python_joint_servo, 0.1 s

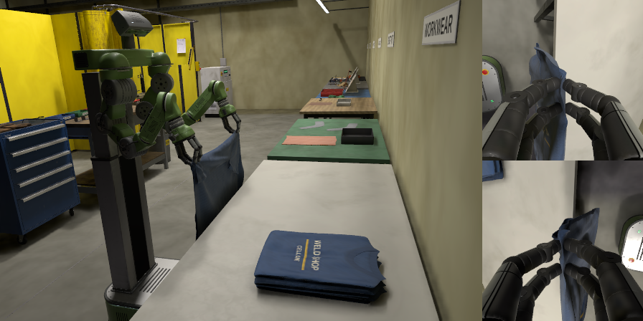R joints 18 -34 76 95 121 156 -82, 442 -285 1053, 38 1 -93, -93 -1 -38, 0, tips 18 -7 147, 18 8 148, -18 9 147, -18 -7 148. L joints 20 -37 80 91 126 150 -77, 442 297 1053, 38 1 -93, 93 1 38, 0, tips 17 6 148, 18 -10 149, -18 -7 148, -18 10 148. Torso joints 742. Base. Camera 1021 -1572 1448, -27 92 -28, 96 27 -5
right.servo_j([0.323, -0.587, 1.321, 1.660, 2.107, 2.729, -1.425])
right.gripper.move(0.000)
right.move_thumb(0.018, -0.007, 0.147)
right.move_index(0.018, 0.008, 0.148)
right.move_middle(-0.018, 0.009, 0.147)
right.move_ring(-0.018, -0.007, 0.148)
left.servo_j([0.351, -0.644, 1.404, 1.596, 2.197, 2.618, -1.339])
left.gripper.move(0.000)
left.move_thumb(0.017, 0.006, 0.148)
left.move_index(0.018, -0.010, 0.149)
left.move_middle(-0.018, -0.007, 0.148)
left.move_ring(-0.018, 0.010, 0.148)
torso.move(0.742)
base.move(0.000, 0.000, 0.000)

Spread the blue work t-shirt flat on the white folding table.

right.servo_j([0.323, -0.593, 1.345, 1.646, 2.094, 2.745, -1.437])
right.move_thumb(0.018, 0.019, 0.132)
right.move_index(0.018, -0.030, 0.122)
right.move_middle(-0.018, -0.028, 0.123)
right.move_ring(-0.018, 0.030, 0.122)
left.servo_j([0.351, -0.646, 1.426, 1.586, 2.179, 2.639, -1.354])
left.move_thumb(0.019, -0.022, 0.130)
left.move_index(0.018, 0.031, 0.121)
left.move_middle(-0.018, 0.032, 0.121)
left.move_ring(-0.018, -0.029, 0.122)
torso.move(0.718)
